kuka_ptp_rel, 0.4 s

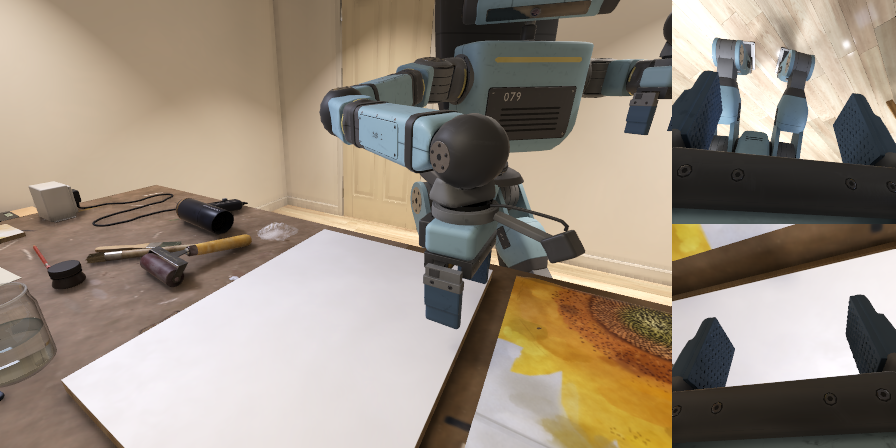R joints 75 52 -76 62 85 -87 -32, 714 -548 108, 0 7 -100, 65 -76 -6, 94. L joints 88 13 -78 99 90 -102 86, 510 -31 269, 0 0 -100, 0 -100 0, 94. Torso joints 310. Camera 1031 -766 342, -91 18 -37, 20 98 -2

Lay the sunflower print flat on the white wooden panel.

R: PTP_REL {A1 3.86, A2 -3.03, A3 -4.06, A4 -3.15, A5 -1.25, A6 -0.46, A7 -3.38}
